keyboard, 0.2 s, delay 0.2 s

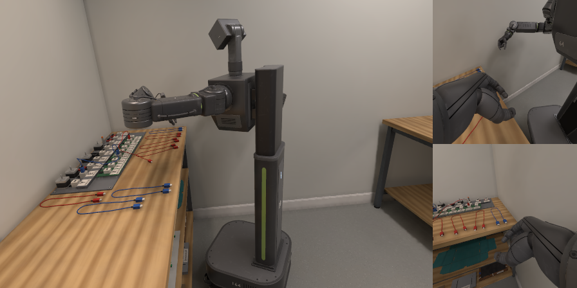R -37 396 1668, -37 71 -59, -85 0 53, 13, tips 13 21 105, 13 57 106, 5 36 63, -8 34 56, -18 33 50. L -227 330 1200, 48 88 -6, -12 0 -99, 13, tips 13 -21 104, 13 -58 105, 6 -37 62, -8 -34 55, -18 -32 50. Base. Camera 526, -2 36 93, 100 6 0

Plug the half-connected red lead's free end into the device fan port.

B 1 -4 5.7
